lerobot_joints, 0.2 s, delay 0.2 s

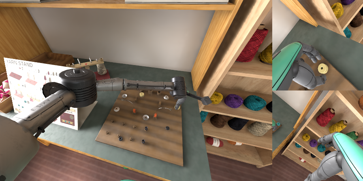R joints 46 91 10 118 97 -102 29, 352 -371 435, 0 1 -100, 100 0 0, 96, tips 15 -12 123, 21 106 124, 4 106 125, -13 107 122, -28 104 102. L joints 81 9 -94 81 45 -60 61, 531 -119 44, 0 1 -100, -92 40 0, 40, tips 15 -19 124, 24 -74 125, 6 -74 125, -10 -40 66, -22 -39 60. Torso joints 271. Base. Head 12 39. Camera 126 18 508, 70 17 -70, 21 -98 -2
{"right_j1.pos": 46.5, "right_j2.pos": 90.7, "right_j3.pos": 9.8, "right_j4.pos": 117.6, "right_j5.pos": 97.3, "right_j6.pos": -101.8, "right_j7.pos": 28.7, "right_grip.pos": 100, "right_thumb_x.pos": 14.9, "right_thumb_y.pos": -12.1, "right_thumb_z.pos": 123.0, "right_index_x.pos": 21.1, "right_index_y.pos": 105.7, "right_index_z.pos": 124.2, "right_middle_x.pos": 4.0, "right_middle_y.pos": 106.4, "right_middle_z.pos": 125.3, "right_ring_x.pos": -12.5, "right_ring_y.pos": 106.7, "right_ring_z.pos": 121.6, "right_little_x.pos": -28.1, "right_little_y.pos": 104.4, "right_little_z.pos": 102.2, "left_j1.pos": 81.2, "left_j2.pos": 8.8, "left_j3.pos": -94.4, "left_j4.pos": 80.6, "left_j5.pos": 44.9, "left_j6.pos": -60.0, "left_j7.pos": 60.7, "left_grip.pos": 41, "left_thumb_x.pos": 15.2, "left_thumb_y.pos": -19.5, "left_thumb_z.pos": 124.0, "left_index_x.pos": 23.7, "left_index_y.pos": -74.4, "left_index_z.pos": 125.4, "left_middle_x.pos": 6.4, "left_middle_y.pos": -74.1, "left_middle_z.pos": 125.0, "left_ring_x.pos": -9.7, "left_ring_y.pos": -39.9, "left_ring_z.pos": 66.2, "left_little_x.pos": -21.5, "left_little_y.pos": -39.1, "left_little_z.pos": 60.0, "t1.pos": 270.6, "forward.pos": 0.0, "left.pos": 0.0, "turn_left.pos": 0.0, "pan.pos": 12.3, "tilt.pos": 38.7}

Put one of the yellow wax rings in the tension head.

{"right_j1.pos": 46.5, "right_j2.pos": 90.7, "right_j3.pos": 9.8, "right_j4.pos": 117.6, "right_j5.pos": 97.3, "right_j6.pos": -101.8, "right_j7.pos": 28.7, "right_grip.pos": 100, "right_thumb_x.pos": 14.9, "right_thumb_y.pos": -12.0, "right_thumb_z.pos": 123.1, "right_index_x.pos": 21.1, "right_index_y.pos": 105.6, "right_index_z.pos": 124.2, "right_middle_x.pos": 3.9, "right_middle_y.pos": 106.3, "right_middle_z.pos": 125.3, "right_ring_x.pos": -12.6, "right_ring_y.pos": 106.7, "right_ring_z.pos": 121.6, "right_little_x.pos": -28.2, "right_little_y.pos": 104.3, "right_little_z.pos": 102.2, "left_j1.pos": 79.8, "left_j2.pos": 8.5, "left_j3.pos": -95.1, "left_j4.pos": 79.4, "left_j5.pos": 42.9, "left_j6.pos": -58.6, "left_j7.pos": 61.3, "left_grip.pos": 41, "left_thumb_x.pos": 15.3, "left_thumb_y.pos": -19.2, "left_thumb_z.pos": 124.1, "left_index_x.pos": 23.6, "left_index_y.pos": -74.6, "left_index_z.pos": 125.2, "left_middle_x.pos": 6.0, "left_middle_y.pos": -73.8, "left_middle_z.pos": 124.6, "left_ring_x.pos": -10.6, "left_ring_y.pos": -39.9, "left_ring_z.pos": 65.9, "left_little_x.pos": -21.2, "left_little_y.pos": -38.4, "left_little_z.pos": 59.5, "t1.pos": 270.5, "forward.pos": 0.0, "left.pos": -0.1, "turn_left.pos": 0.0, "pan.pos": 12.4, "tilt.pos": 38.7}
